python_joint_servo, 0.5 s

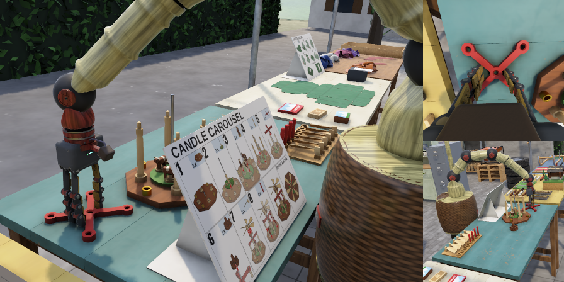R joints -6 43 38 54 0 45 26, 732 75 23, -1 0 -100, -35 -94 0, 52. Torso joints 322. Base. Camera 352 740 500, 13 -92 -38, -99 -16 5
arm.servo_j([-0.105, 0.754, 0.670, 0.934, 0.002, 0.788, 0.457])
arm.gripper.move(0.052)
torso.move(0.322)
base.move(0.000, 0.000, 0.000)

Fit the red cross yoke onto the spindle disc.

arm.servo_j([-0.104, 0.676, 0.659, 0.975, 0.003, 0.834, 0.455])
arm.gripper.move(0.042)
